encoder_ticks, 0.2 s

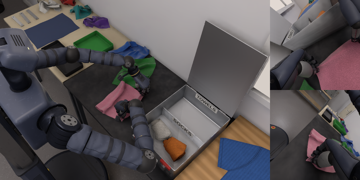R joints 51 51 -78 109 86 -50 -44, 412 -119 845, 1 0 -100, 0 100 0, 1, tips 14 36 126, 20 52 126, 3 52 126, -13 47 122, -28 49 109. L joints 66 4 -81 49 91 -49 -43, 605 -86 845, 0 0 -100, -22 98 0, 0, tips 15 -37 125, 21 -53 126, 5 -52 126, -12 -47 122, -28 -49 109. Torso joints 737. Base. Camera -37 -738 2062, 41 46 -79, 73 -68 -1
2630,2630,1166,3283,3027,1474,1551,1,14,36,126,20,52,126,3,52,126,-13,47,122,-28,49,109,2794,2088,1126,2610,3084,1487,1563,0,15,-37,125,21,-53,126,5,-52,126,-12,-47,122,-28,-49,109,737,0,0,2048

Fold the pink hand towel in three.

2662,2643,1159,3316,3031,1466,1596,0,19,72,108,19,33,117,5,42,121,-13,47,122,-28,49,109,2823,2109,1106,2657,3096,1479,1601,0,19,-72,108,19,-32,117,5,-42,120,-12,-48,122,-28,-49,109,737,0,0,2048
